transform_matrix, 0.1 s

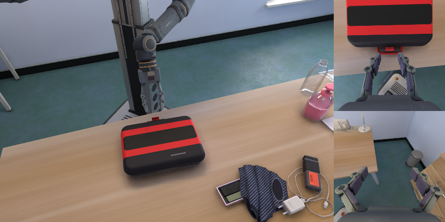R 613 -232 319, 75 43 -50, 51 -86 4, 106. L 327 380 95, 36 31 -88, 64 -77 0, 46. Camera 842 727 692, -61 -34 -71, -47 88 -2
right matrix: 0.412 0.515 0.752 0.613 0.285 -0.857 0.430 -0.232 0.866 0.037 -0.499 0.319; gripper: 0.106
left matrix: 0.676 0.643 0.359 0.327 0.566 -0.765 0.306 0.380 0.472 -0.004 -0.882 0.095; gripper: 0.046

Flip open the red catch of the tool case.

right matrix: 0.410 0.515 0.753 0.614 0.285 -0.857 0.430 -0.232 0.866 0.038 -0.498 0.319
left matrix: 0.676 0.643 0.359 0.338 0.566 -0.765 0.306 0.388 0.472 -0.003 -0.882 0.071
